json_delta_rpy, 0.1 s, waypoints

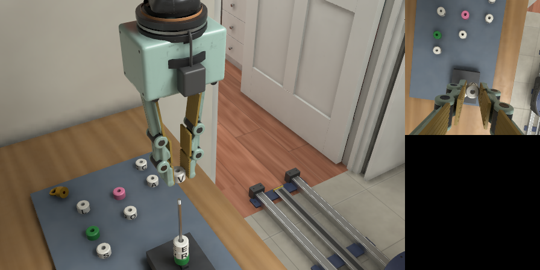R 866 -256 1069, 0 -1 -100, -100 1 0, 25. Base. Camera 1092 204 1526, -40 -68 -61, -86 51 0

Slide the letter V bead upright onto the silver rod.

{"arm": {"position": {"x": 14.9, "y": 30.4, "z": 11.6}, "rotation": {"roll": 0.6, "pitch": 0.2, "yaw": 0.2}, "grip": 0.01}}
